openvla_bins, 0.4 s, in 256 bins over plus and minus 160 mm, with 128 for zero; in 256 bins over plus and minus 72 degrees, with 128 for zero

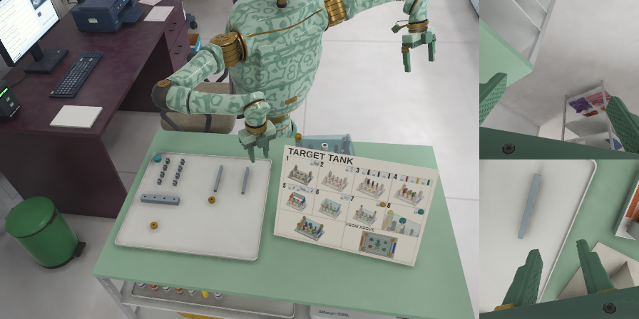R 65 -12 1255, 10 70 71, 91 -35 21, 39. L 666 -356 1391, 26 86 43, 87 -40 29, 110. Base. Camera 1056, -8 -68 -73

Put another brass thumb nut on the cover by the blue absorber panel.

60 151 114 126 112 111 90 128 128 128 128 128 128 255 128 128 128
